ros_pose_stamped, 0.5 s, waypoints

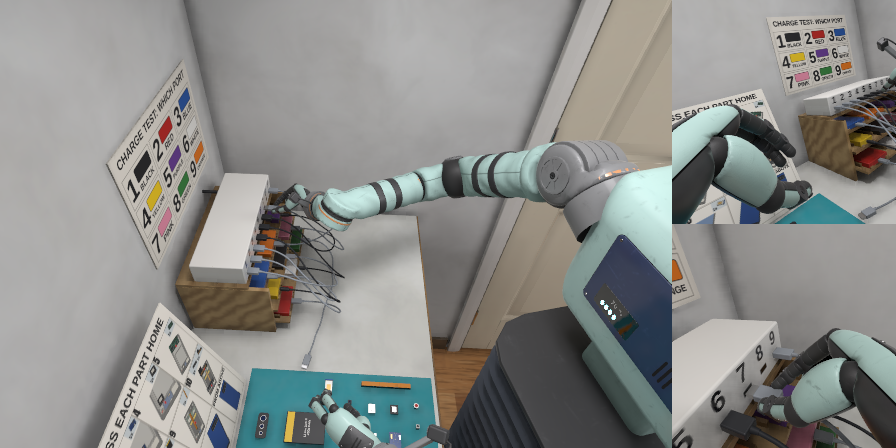R 501 -554 193, 77 -21 -60, -24 -97 4, 4, tips 14 27 105, 13 50 105, 5 37 56. L 453 -66 208, 3 -72 -69, -78 42 -47, 26, tips 13 -20 104, 18 -58 105, 4 -58 105. Base. Camera 509 192 875, -14 -69 -71, -98 19 0
right_pose: {position: {x: 0.5014, y: -0.5545, z: 0.1931}, orientation: {x: 0.889, y: -0.100, z: 0.441, w: 0.071}}
right_gripper: {position: 0.0042}
right_thumb: {thumb_x: 0.0143, thumb_y: 0.0267, thumb_z: 0.1052}
right_index: {index_x: 0.0131, index_y: 0.0500, index_z: 0.1054}
right_middle: {middle_x: 0.0050, middle_y: 0.0370, middle_z: 0.0564}
left_pose: {position: {x: 0.4529, y: -0.0665, z: 0.2078}, orientation: {x: 0.400, y: -0.829, z: 0.358, w: 0.158}}
left_gripper: {position: 0.0256}
left_thumb: {thumb_x: 0.0129, thumb_y: -0.0202, thumb_z: 0.1042}
left_index: {index_x: 0.0176, index_y: -0.0585, index_z: 0.1052}
left_middle: {middle_x: 0.0036, middle_y: -0.0583, middle_z: 0.1047}
base: {forward: 0.0000, left: 0.0000, turn_left: 0.000}

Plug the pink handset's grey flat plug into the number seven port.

right_pose: {position: {x: 0.5045, y: -0.5558, z: 0.1930}, orientation: {x: 0.889, y: -0.100, z: 0.441, w: 0.071}}
right_gripper: {position: 0.0000}
right_thumb: {thumb_x: 0.0147, thumb_y: 0.0324, thumb_z: 0.1039}
right_index: {index_x: 0.0138, index_y: 0.0443, index_z: 0.1038}
right_middle: {middle_x: 0.0054, middle_y: 0.0371, middle_z: 0.0562}
left_pose: {position: {x: 0.4530, y: -0.0664, z: 0.2075}, orientation: {x: 0.400, y: -0.829, z: 0.358, w: 0.158}}
left_gripper: {position: 0.0261}
left_thumb: {thumb_x: 0.0131, thumb_y: -0.0198, thumb_z: 0.1042}
left_index: {index_x: 0.0176, index_y: -0.0587, index_z: 0.1053}
left_middle: {middle_x: 0.0036, middle_y: -0.0584, middle_z: 0.1048}
